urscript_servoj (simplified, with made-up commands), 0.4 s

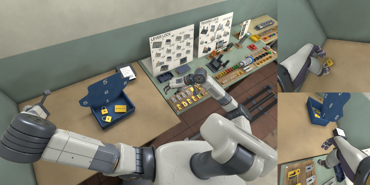R joints 63 34 -56 101 85 -76 -25, 519 -51 111, 2 0 -100, 13 99 1, 46, tips 15 16 124, 24 77 125, 6 78 125, -10 40 67, -21 39 59. L joints -6 131 -53 102 61 -18 122, 344 716 101, 19 -3 -98, -22 -98 -2, 48, tips 15 -15 124, 23 -78 126, 6 -78 125, -10 -40 66, -21 -39 59. Torso joints 622. Base. Camera -4 271 934, 52 -11 -84, -2 -99 12
right: servoj([1.0972, 0.5856, -0.9774, 1.7584, 1.4846, -1.3333, -0.4424])
right: rq_move(132)
right: set_thumb([0.015, 0.016, 0.124])
right: set_index([0.024, 0.077, 0.125])
right: set_middle([0.006, 0.078, 0.125])
right: set_ring([-0.010, 0.040, 0.067])
right: set_little([-0.021, 0.039, 0.059])
left: servoj([-0.1036, 2.2814, -0.9274, 1.7812, 1.0733, -0.3128, 2.1252])
left: rq_move(128)
left: set_thumb([0.015, -0.015, 0.124])
left: set_index([0.023, -0.078, 0.126])
left: set_middle([0.006, -0.078, 0.125])
left: set_ring([-0.010, -0.040, 0.066])
left: set_little([-0.021, -0.039, 0.059])
set_torso([0.622])
set_base([0.000, 0.000, 0.0000])

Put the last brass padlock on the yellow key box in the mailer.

right: servoj([1.0988, 0.5863, -0.9761, 1.7598, 1.4865, -1.3348, -0.4410])
right: rq_move(131)
right: set_thumb([0.015, 0.015, 0.124])
right: set_little([-0.020, 0.039, 0.059])
left: servoj([-0.1513, 2.1773, -0.8799, 1.6933, 1.0930, -0.3873, 2.2041])
left: rq_move(129)
left: set_little([-0.021, -0.039, 0.060])
set_torso([0.621])
set_base([0.000, 0.000, -0.0001])
